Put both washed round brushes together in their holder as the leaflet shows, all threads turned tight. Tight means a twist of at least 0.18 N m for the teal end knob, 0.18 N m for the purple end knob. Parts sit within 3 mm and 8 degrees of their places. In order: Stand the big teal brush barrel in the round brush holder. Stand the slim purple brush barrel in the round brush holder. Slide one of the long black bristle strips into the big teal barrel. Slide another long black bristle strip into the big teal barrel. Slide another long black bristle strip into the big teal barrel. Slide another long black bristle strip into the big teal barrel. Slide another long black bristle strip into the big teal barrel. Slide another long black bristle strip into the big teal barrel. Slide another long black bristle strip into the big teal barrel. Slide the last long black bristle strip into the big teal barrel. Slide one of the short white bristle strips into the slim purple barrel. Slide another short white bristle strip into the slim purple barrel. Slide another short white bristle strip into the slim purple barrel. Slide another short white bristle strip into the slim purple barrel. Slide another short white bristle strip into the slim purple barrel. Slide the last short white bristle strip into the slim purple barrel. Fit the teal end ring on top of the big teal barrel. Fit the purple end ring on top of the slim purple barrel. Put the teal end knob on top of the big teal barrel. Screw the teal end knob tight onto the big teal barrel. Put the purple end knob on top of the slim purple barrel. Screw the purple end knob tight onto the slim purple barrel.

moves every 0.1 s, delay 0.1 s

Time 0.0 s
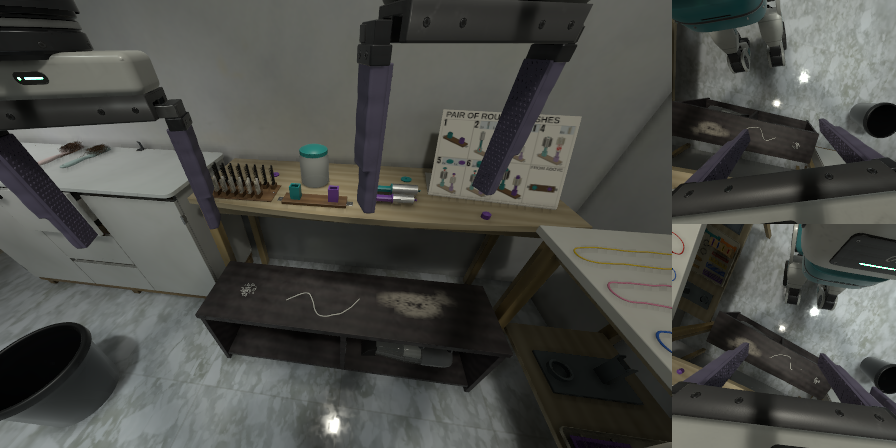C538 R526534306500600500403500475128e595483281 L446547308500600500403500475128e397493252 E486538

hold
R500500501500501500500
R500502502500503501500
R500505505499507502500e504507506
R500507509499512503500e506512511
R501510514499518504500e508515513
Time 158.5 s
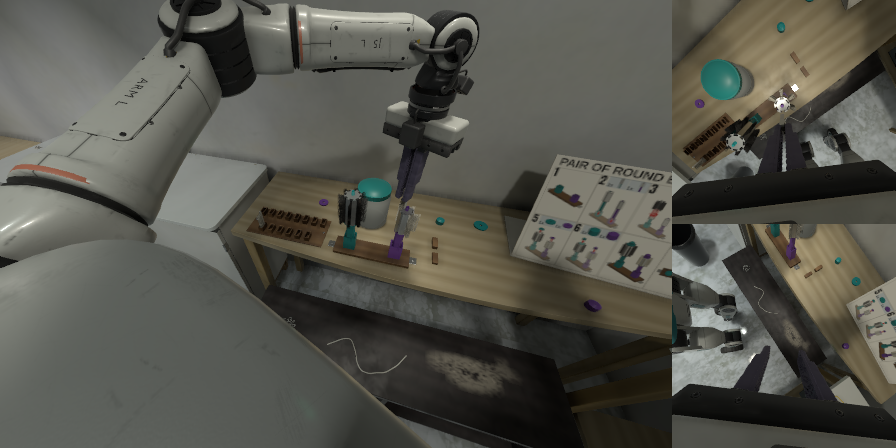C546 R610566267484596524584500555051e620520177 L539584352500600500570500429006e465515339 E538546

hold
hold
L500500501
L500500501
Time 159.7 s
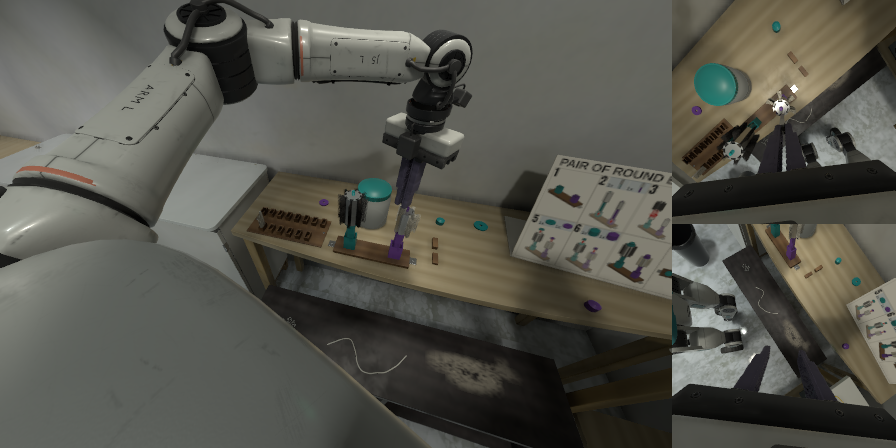C546 R610566267484596524584500555051e620521177 L539588352500600500566500425006e464517340 E538546

L500503500
hold
hold
hold
L500508500
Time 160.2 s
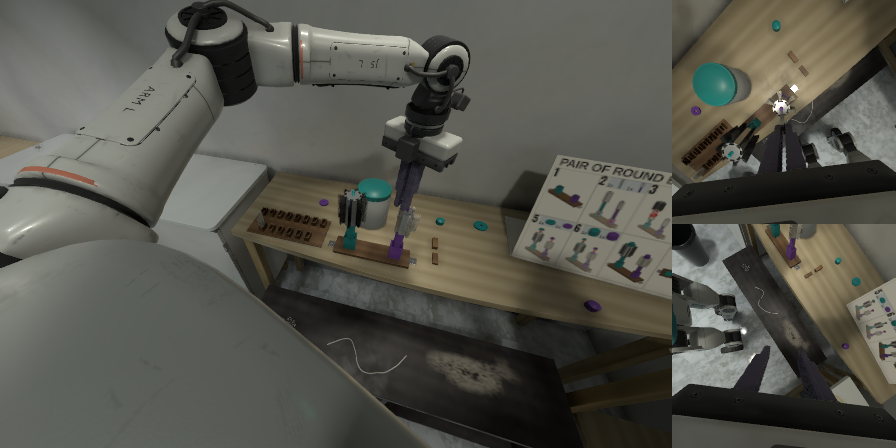C546 R610566267484596524584500555051e620521177 L539588352500600500566500425006e464517340 E538546

L500517500
L500524500
L500525500
L500523500
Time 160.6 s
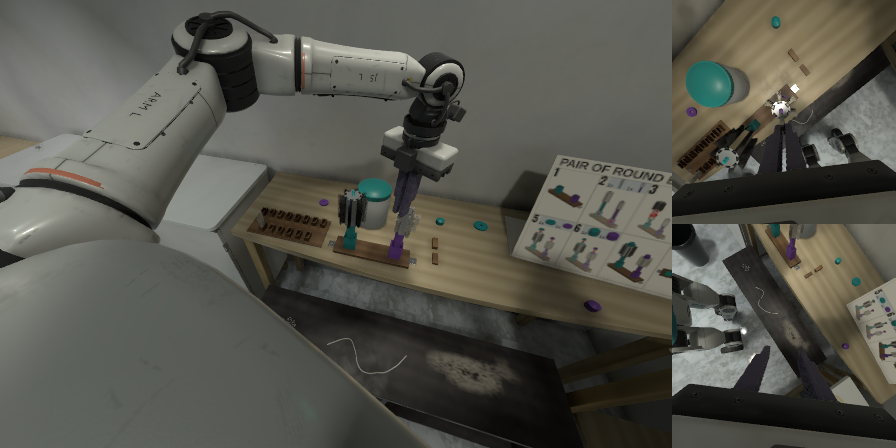C546 R610566267484596524584500555051e620521177 L539596352500600500566500425006e465521341 E538546

L500518500
L500513500
L500509500
L500505500
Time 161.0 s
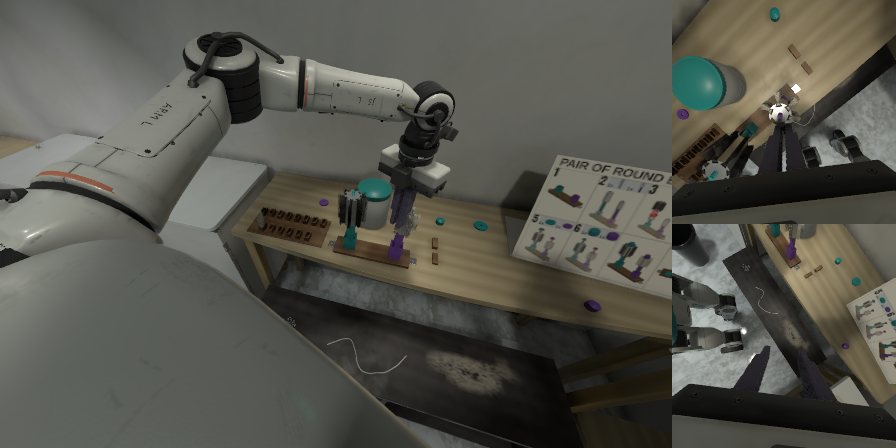C546 R610566267484596524584500555051e620521177 L539603352500600500566500425006e465524341 E538546

L500502500
hold
hold
L500501500500500500510
L500501500500500500509
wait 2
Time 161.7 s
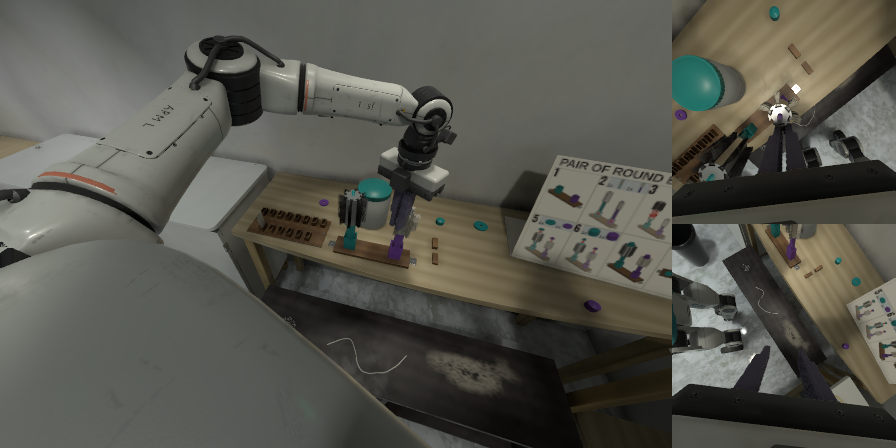C546 R610566267484596524584500555051e620521177 L539604352500600501566500425006e465524341 E538546

hold
hold
L500493500
L500481500
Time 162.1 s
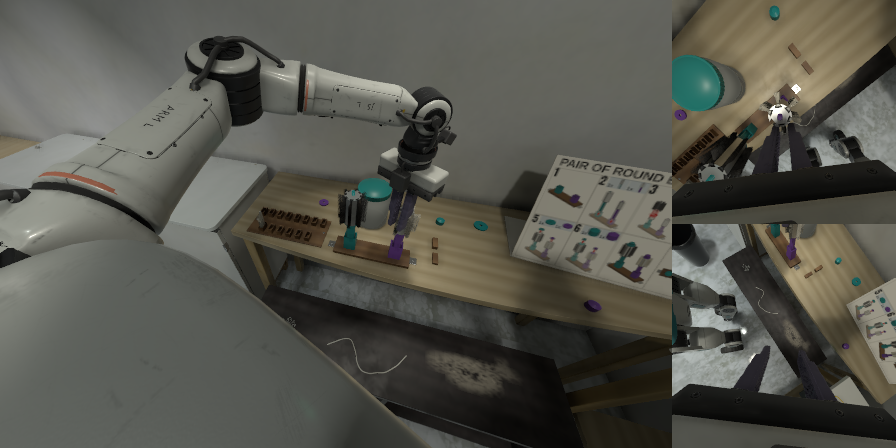C546 R610566267484596524584500555051e620521177 L539604352500600500566500425015e465524341 E538546

L497470501
L492462503500499500500
L478467508500496500503
L458481514500493501500e461491501
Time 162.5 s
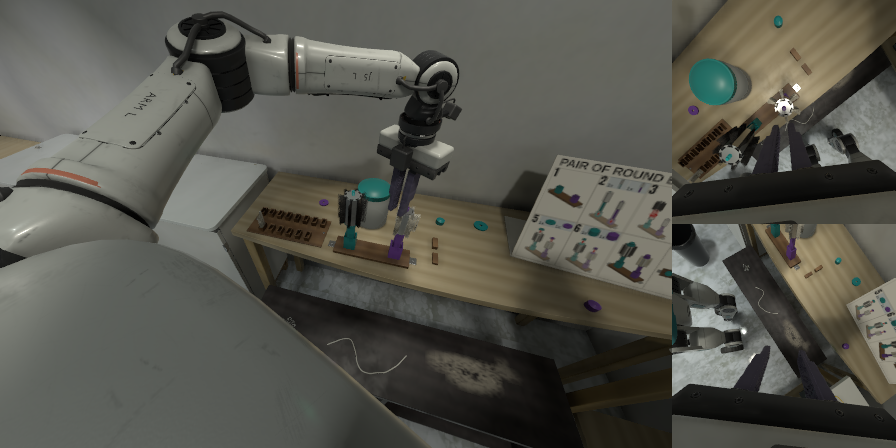C546 R610567267484596524584500555051e619521177 L534589354501600501568500427015e459518341 E538546

L443493518499492501504e449495500
L439496519499491500500
L440497519500491500506
L440500520500491501500
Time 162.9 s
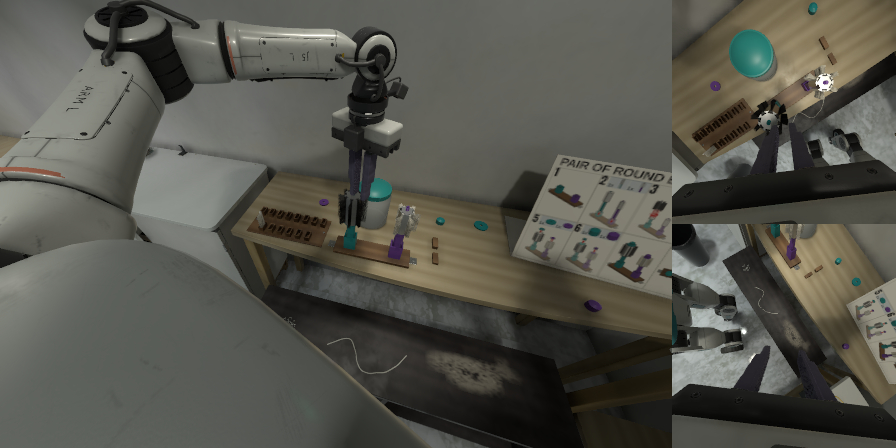C546 R610566267484596524584500555051e620520177 L509587362501600501577500437021e436518340 E538546

L441506520499491501500
L442514519500490501500
L444521518500491501500
L446526518500491501500
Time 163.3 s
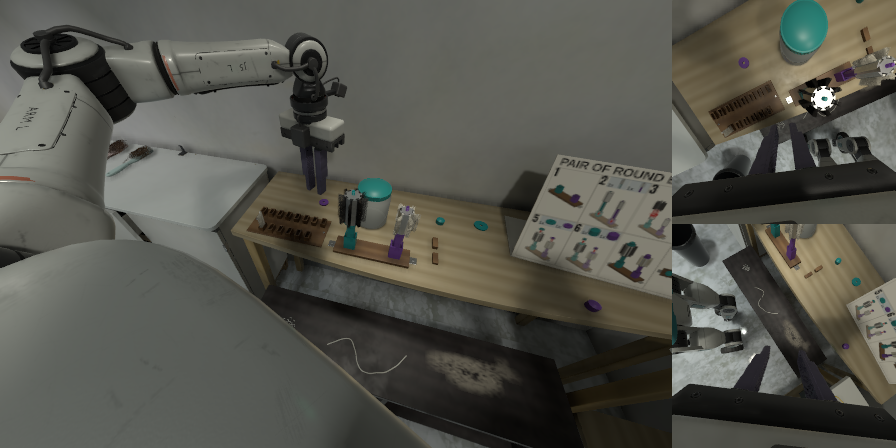C546 R610566267484596524584500555051e620520177 L483592370501600500586500448021e417525335 E538546

L447529518500491501500
L447530517500491501500
L447529517500491500500
L447529518500491500500
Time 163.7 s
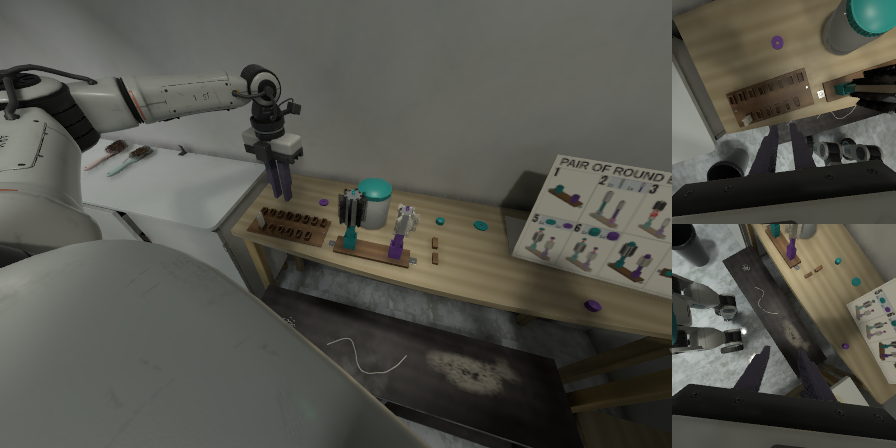C546 R610566267484596524584500555051e620520177 L460605378500600500592499460021e404533328 E538546

L450531517501491501500
L456533514501492501500
L468531511501494500500
L484526506500496500500
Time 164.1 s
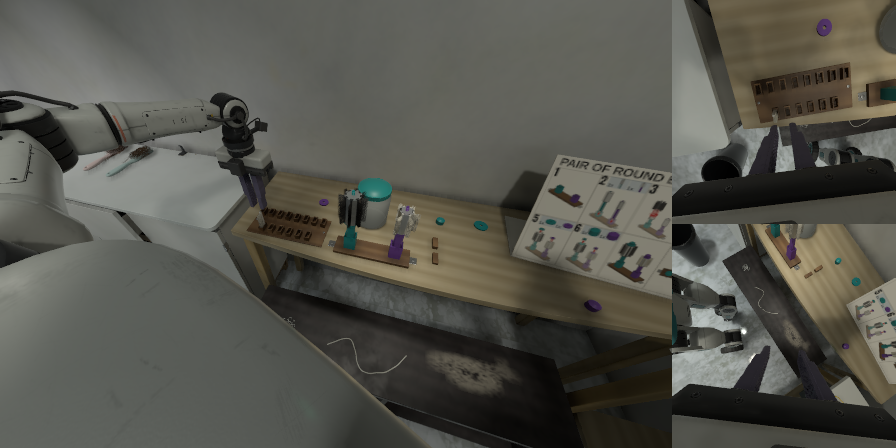C546 R610566267484596524584500555051e620520177 L441619384500600500596500472021e399537324 E538546

L495518502
L499508500
hold
hold
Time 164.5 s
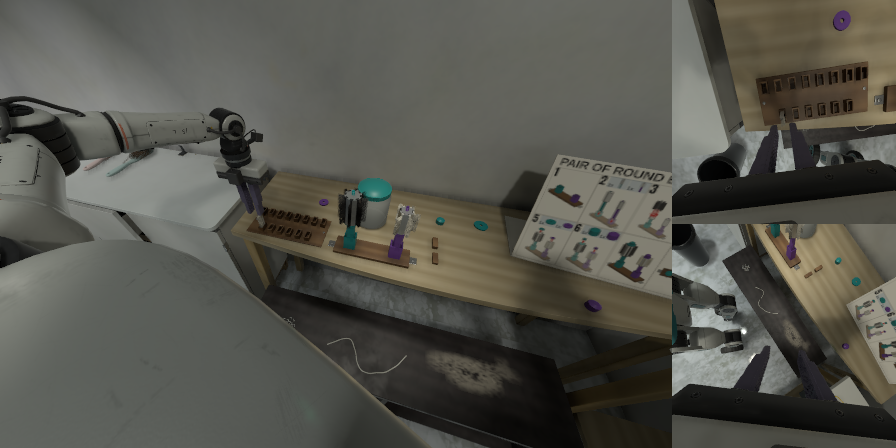C546 R610566267484596524584500555051e620520177 L440624385500600500596500473021e399537324 E538546

hold
L500507500e501498500
L499513500e503499501
L499516500e503500502
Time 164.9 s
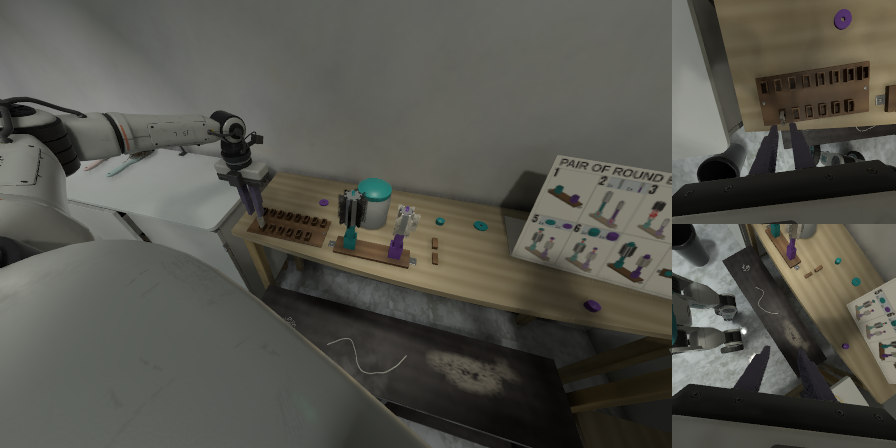C546 R610567267484596524584500555051e620521177 L439627385500600500596500473021e400538325 E538546

L500517500e503501503
L500515500e502501503
L499512500e502501502
L500506501501500500500e500501501
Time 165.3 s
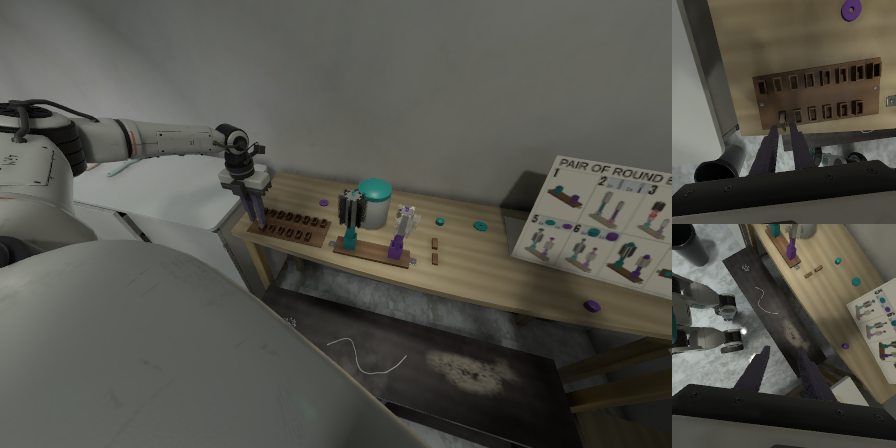C546 R610567267484596524584500555051e620521177 L439633385500600500596500473021e401538326 E538546

Le499500500
L500500500
L500500500500500500479
hold
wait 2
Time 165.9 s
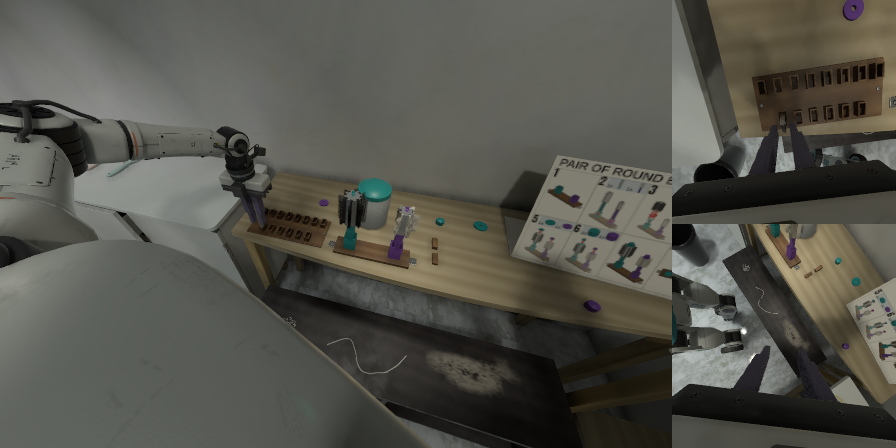C546 R610567267484596524584500555051e620521177 L439634385500600500596500473021e401538326 E538546

hold
hold
hold
hold
L500489500
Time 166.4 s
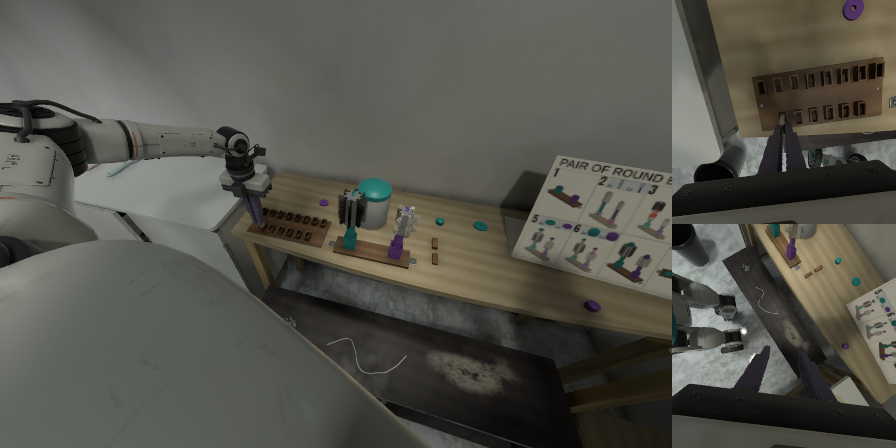C546 R610567267484596524584500555051e620521177 L439634385500600500596500473006e401538326 E538546

L501477500
L504466499500502500500
L509459497499505500500
L521457494499510500500
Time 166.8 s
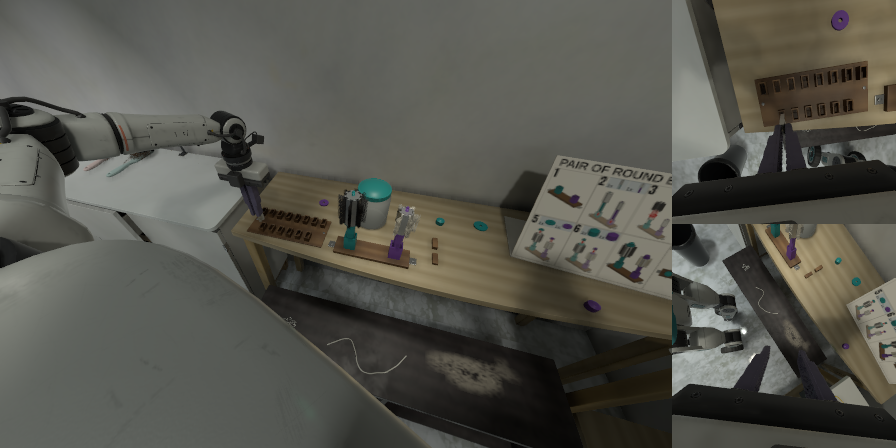C546 R610567267484596524584500555051e620521177 L441620384500600501595500470006e399537324 E538546

L534460491499516500500
L542463490500521501500e515488511
L545464489500522501500e519485514
L545465489499522500500e520483513
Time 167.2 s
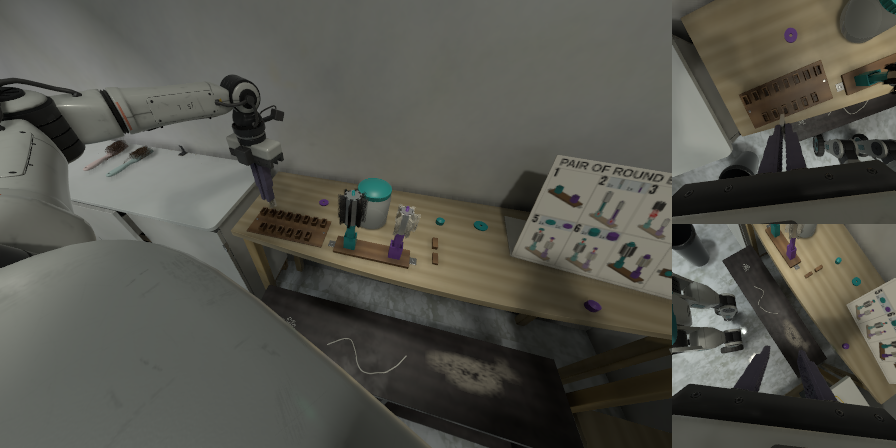C546 R610566266484596524584500555051e620520177 L458602380499600501583501444006e404532328 E538546

L545466488499523499500
L546466489499523500500
L546466489500523500500
L547467488500523500500
